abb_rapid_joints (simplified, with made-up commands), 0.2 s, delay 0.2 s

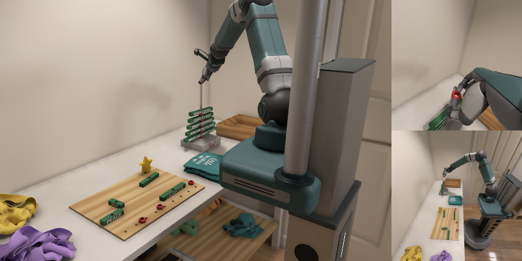R joints 37 28 96 10 42, 610 -377 1076, 46 15 -87, 35 -94 2, 9, tips 18 29 107, 18 63 108, 6 45 65. Torso joints 647. Base. Camera -283 837 1371, 57 -75 -33, -80 -61 0
MoveAbsJ [37.3,27.7,95.9,9.8,41.8], v10, fine, tool0;
g_MoveTo 9.5;
Set_thumb [18.1,29.4,106.6];
Set_index [17.7,62.8,108.1];
Set_middle [6.3,44.9,65.1];
Set_torso [647.0];
Set_base [0.0,0.0,0.0];

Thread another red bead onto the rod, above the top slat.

MoveAbsJ [38.9,31.5,88.1,15.0,41.5], v200, fine, tool0;
g_MoveTo 7.2;
Set_thumb [18.1,29.4,105.6];
Set_index [18.7,59.8,106.1];
Set_middle [6.3,43.9,65.1];
